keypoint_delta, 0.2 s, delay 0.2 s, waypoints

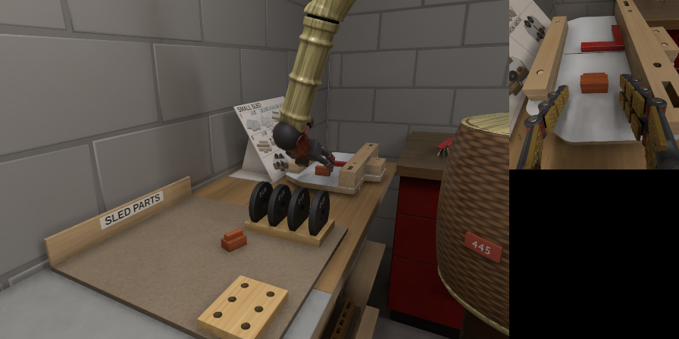R 200 305 1045, 42 50 76, 87 -1 -48, 74. Base. Camera 390, -1 29 96, 100 3 0

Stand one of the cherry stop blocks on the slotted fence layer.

R505513513500501500500499500
